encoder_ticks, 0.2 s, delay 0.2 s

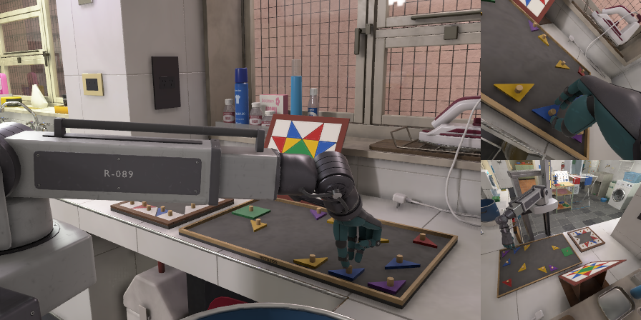R joints 59 85 76 29 -60 -54, 445 -490 915, 0 0 -100, 97 -25 0, 22, tips 15 29 122, 24 66 123, 7 66 123, -9 32 79, -18 32 70. Torso joints 665. Base. Camera -388 -659 1307, 87 44 -21, 44 -90 -3
2721,3012,76,2379,1366,1437,22,15,29,122,24,66,123,7,66,123,-9,32,79,-18,32,70,665,0,0,2048

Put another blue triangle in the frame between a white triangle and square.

2718,3012,75,2376,1369,1439,22,15,30,122,24,67,123,6,66,123,-9,32,77,-18,33,70,665,0,0,2048
